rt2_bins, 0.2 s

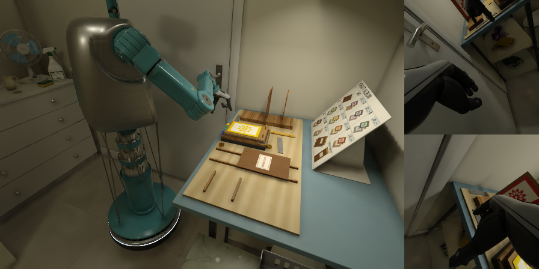R 517 -111 55, 0 1 -100, 97 -25 0, 71, tips 15 -12 123, 16 103 125, 6 44 75. L 370 178 62, 0 0 -100, -87 50 0, 15, tips 15 -32 124, 21 -62 125, 4 -62 126. Base. Camera -116 -969 540, 43 74 -52, 86 -51 -1

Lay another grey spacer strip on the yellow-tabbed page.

0 128 128 128 128 128 128 112 128 139 128 127 120 128 128 128 128 128 128 128 128 128 128 216 128 128 128 128 128 128 128 128 128 128 128 128
